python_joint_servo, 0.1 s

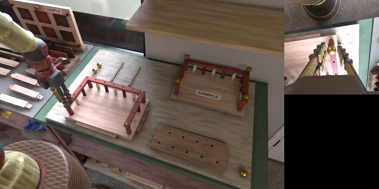R joints 1 -8 41 119 0 28 -160, 393 -7 949, 0 0 -100, 36 93 0, 35. Torso joints 252. Camera -93 -439 1623, 62 11 -77, 11 -99 -5
arm.servo_j([0.022, -0.139, 0.708, 2.073, -0.001, 0.493, -2.796])
arm.gripper.move(0.035)
torso.move(0.252)

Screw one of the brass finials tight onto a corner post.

arm.servo_j([0.020, -0.138, 0.708, 2.073, -0.002, 0.493, -2.916])
arm.gripper.move(0.014)
